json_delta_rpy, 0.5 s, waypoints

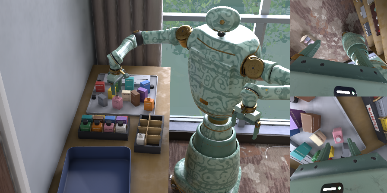R 454 -399 130, 0 0 -100, 94 34 0, 54. L 284 357 217, 0 0 -100, 0 -100 0, 110. Base. Camera 1517 1092 1352, -53 -62 -57, -76 65 0

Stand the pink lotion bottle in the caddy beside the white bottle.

{"right": {"position": {"x": -1.0, "y": -0.1, "z": -56.4}, "rotation": {"roll": 0.4, "pitch": -0.3, "yaw": -0.9}}, "left": {"position": {"x": 0.1, "y": 0.2, "z": -0.1}}, "base": {"forward": 0.0, "left": -0.1, "turn_left": 0.0}}
